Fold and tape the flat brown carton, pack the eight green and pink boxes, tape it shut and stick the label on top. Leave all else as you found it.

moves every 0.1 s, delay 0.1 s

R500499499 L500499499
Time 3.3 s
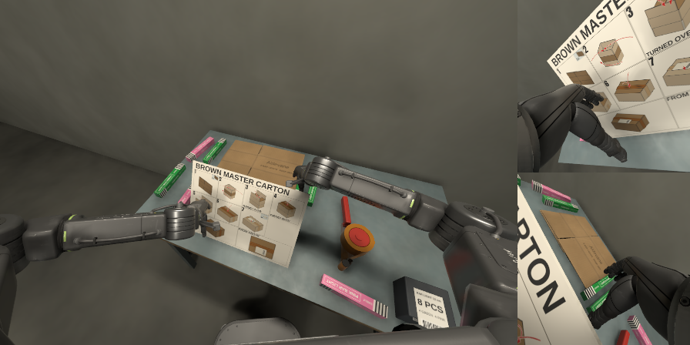C549 R539635354500600500493500600081t513490603i518589604m503590605r489590602l476588586e603585287 L459646326500600500507500400081t513510603i518411604m503410605r489410602l476412586e393576275 E496548

R501494501 L497498495
R503486505500501501500 L492497488
R506474510499501501500 L483496477
R509463515499502502500 L473494468
R507457515498503503500t500506501i500494501m500494500r500494500l500496502 L463491465
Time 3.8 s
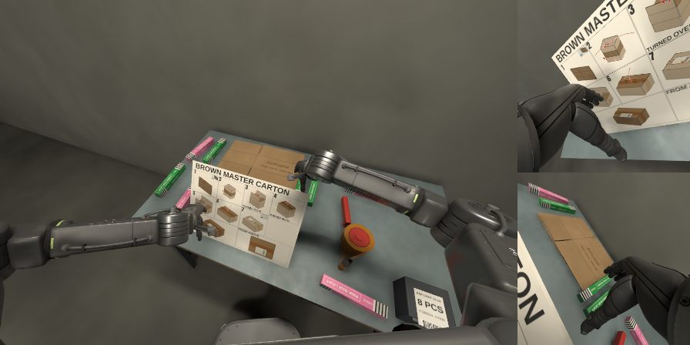C549 R540630356499600499494501600081t513490603i518589604m503590605r489590602l476588586e603584288 L455645321500600500507500400081t513510603i518411604m503410605r489410602l476412586e391575272 E496548

R503456514497505506500t500511501i500489501m500488500r500488500l500491504e499480512 L454489470
R497459510494507508500t500512501i500487501m500488500r500488500e498475514 L449488479
R492463507492510511500t500512500i500489500m500488500r500489500l500495503e497472515 L447488489
R487466504491512514500t500512500i500489500m500488500r500488500l501493502e496471515 L454489496
R484469502490513515500t500504500i500499500m500496500r500494500l501493502e495472514 L464491499
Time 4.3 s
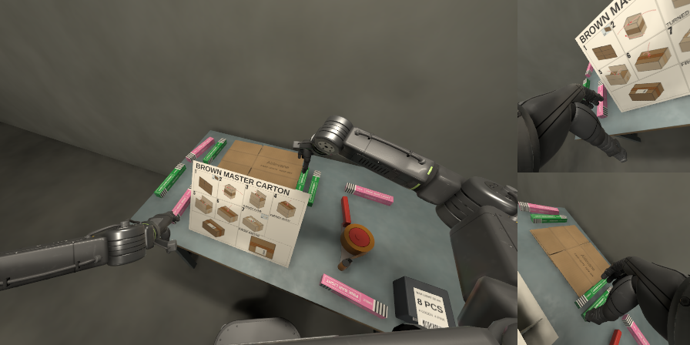C549 R539612362487599492504509600056t513505605i518573606m503574605r490574602l476579590e603574293 L435640311500600500506500400081t513510603i518411604m503410605r489410602l476412586e378566252 E496548

R482472501490513515500t501512499i500495499m500497499r500494500l500491501e494473513 L477493499
R480476500490513515500t500502500i500498500m500497500r500498500l500496500e492478512
R472483500490513515500t500503500i500495500m500495500r500497500l500496500e488481513
R462491499490513515500t500512499i500493500m500496500e480484517
R452501498491513515500t502526494i500486498m500493499e475492518
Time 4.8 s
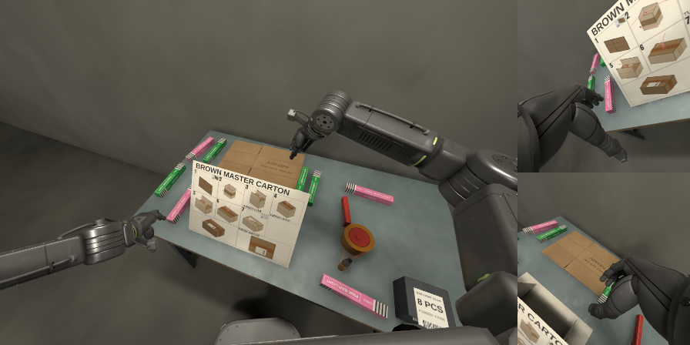C549 R528602362462591482520527594041t513513605i518566605m503566605r490567602l477569592e600563299 L427638311500600500507500400081t513510603i518411604m503410605r489410602l476412586e375561244 E496548

R446509497491513515500t500497500i500501500m500500501
R444514497491512514500t499488501m500502500
R445517497491511513500
R453515497493510511500m500501500
R464512497495508509500
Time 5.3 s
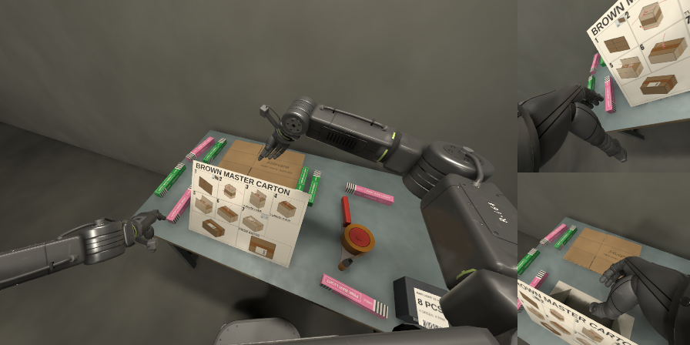C549 R504606361441578479529545585039t512514604i518565605m503566605r490566602l477568592e588564306 L427638311500600500507500400081t513510603i518411604m503410605r489410602l476412586e376561244 E496548

R478506497497505506500
L501499499
R498500498500501502500
hold
hold
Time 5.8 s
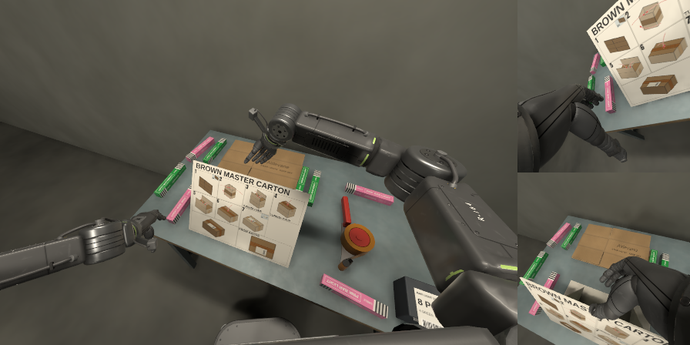C549 R496608361434573480531550581040t512513604i518566605m503566605r490566602l477568592e581568308 L427638311500600500507500400081t513510603i518411604m503410605r489410602l476412586e376561244 E496548

R501500499500500500500
hold
hold
R501499499 L502499498
hold
hold
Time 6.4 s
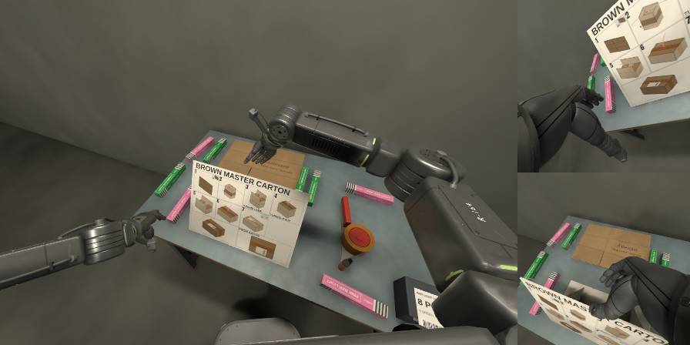C549 R496608361434573480531550581040t512513604i518566605m503566605r490566602l477568592e581569308 L427638311500600500507500400081t513510603i518411604m503410605r489410602l476412586e376561244 E496548

hold
R501500498
R499506496
R498513492
R495522488
R494526485
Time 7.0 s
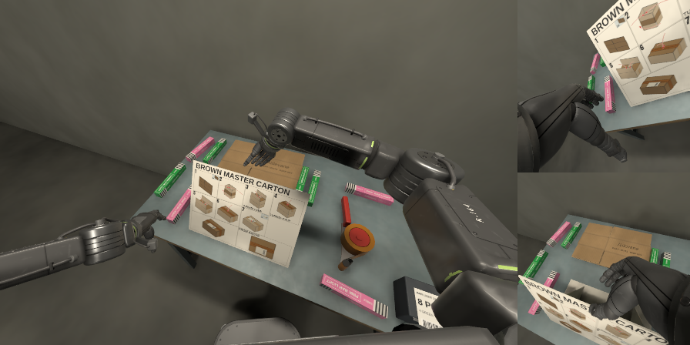C549 R495611360434573480531550581040t512513604i518566605m503566605r490566602l477568592e581570308 L427638311500600500507500400081t513510603i518411604m503410605r489410602l476412586e376561244 E496548

R494526485e499511497
R495523486
R497520488
R498516489
R499510493
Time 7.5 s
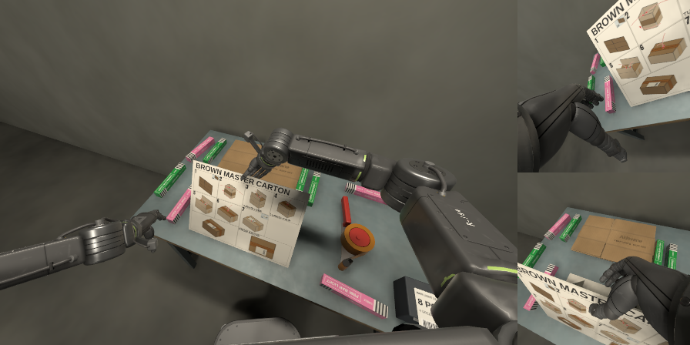C549 R493621355434573480531550581040t512513604i518566605m503566605r490566602l477568592e581574306 L427638311500600500507500400081t513510603i518411604m503410605r489410602l476412586e376561244 E496548

hold
R501501498
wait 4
R502499499
R502498498
hold
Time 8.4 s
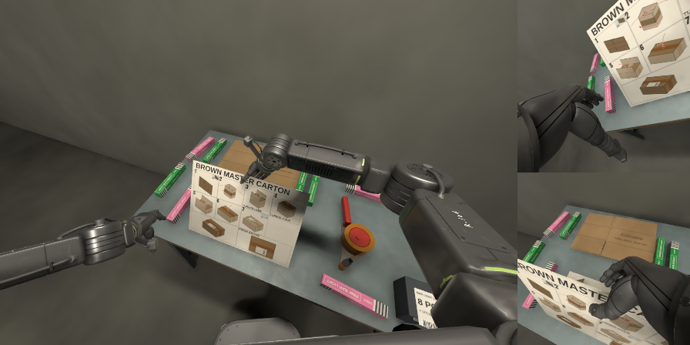C549 R492624353434573480531550581040t512513604i518566605m503566605r490566602l477568592e581576306 L427638311500600500507500400081t513510603i518411604m503410605r489410602l476412586e376561244 E496548

hold
hold
R500504497
R499509494
R498512492
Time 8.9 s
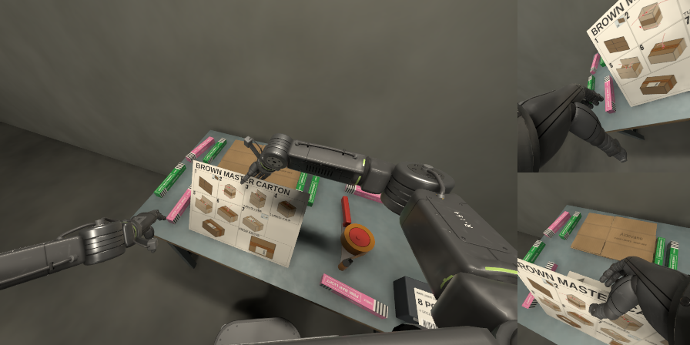C549 R492624352434573480531550581040t512513604i518566605m503566605r490566602l477568592e581576305 L427638311500600500507500400081t513510603i518411604m503410605r489410602l476412586e376561244 E496548

R499512492
R499508494
R500504496
hold
Rt500503500i500497500m500497500r500497500l500497500
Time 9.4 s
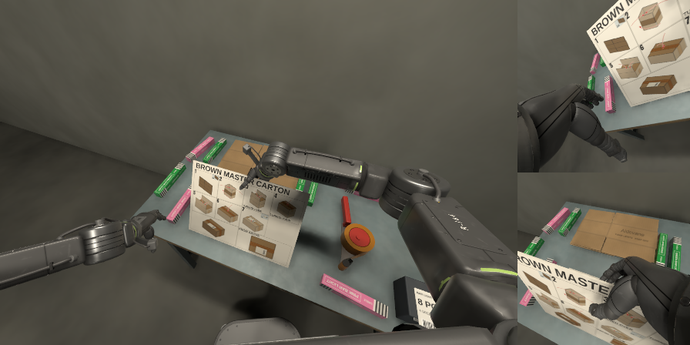C549 R491628350434573480531550581040t512513604i518566605m503566605r490566602l477568592e581579305 L427638311500600500507500400081t513510603i518411604m503410605r489410602l476412586e376561244 E496548

Rt500505500i500495500m500495500r500495500l500495500
Rt500505500i500495500m500495500r500495500l500495500
Rt500504500i500495500m500495500r500495500l500495500
Rt500504500i500495500m500495500r500495500l500495500
Ri500494500m500495500r500495500l500495500
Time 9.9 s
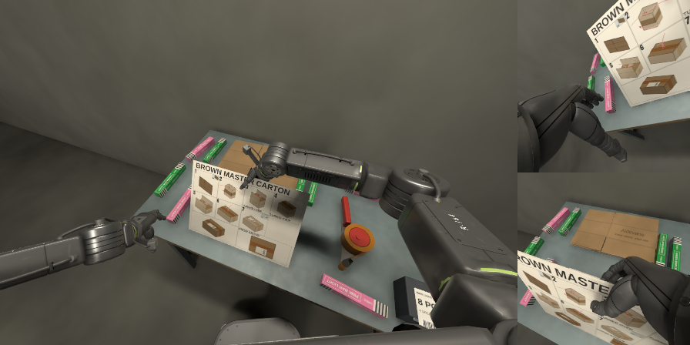C549 R491628350434573480531550581028t512518604i518559605m503559605r490560602l477561592e581579305 L427638311500600500507500400081t513510603i518411604m503410605r489410602l476412586e376561244 E496548

Rt500504500i500494500m500495500r500494500l500495500
Rt500504500i500494500m500495500r500494500l500495500
Rt500504500i500494500m500495500r500494500l500495500
Rt500504500i500494500m500495500r500494500l500495500
Rt500504500i500494500m500495500r500494500l500495500
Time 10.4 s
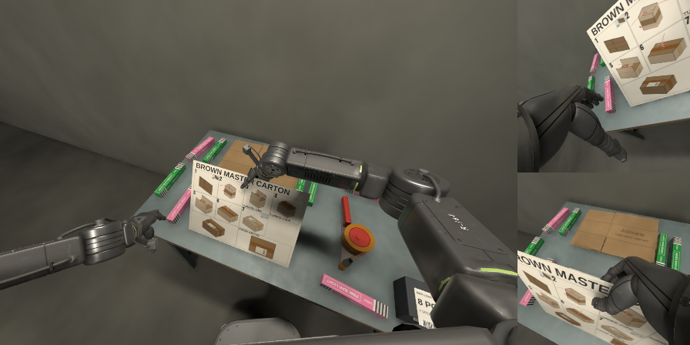C549 R492628350434573480531550581014t513524604i518550606m503551605r490551602l477553592e581579305 L427638311500600500507500400081t513510603i518411604m503410605r489410602l476412586e376561244 E496548

Rt500504500i500494500m500494500r500494500l500495500
Rt500504500i500494500m500494500r500494500l500495500
Rt500505500m500494499l500495500
Rt500505498i500496498m500499499r500495499l500493500
Rt502517494i499492496m500498498
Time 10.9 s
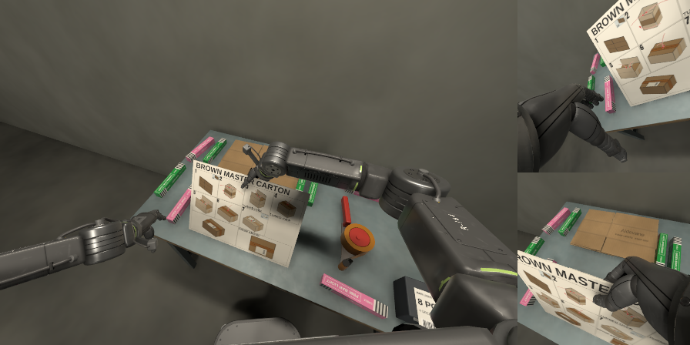C549 R491628350434573480531550581001t513528605i518541605m503543605r490542603l476545592e581579305 L427638311500600500507500400081t513510603i518411604m503410605r489410602l476412586e376561244 E496548

Rt504529485i498486492m500495496
Rt505536478i498482489m501492495r501495497
Rt505535479r502494497l501498499
Rt505535479i497479488m501492496
hold
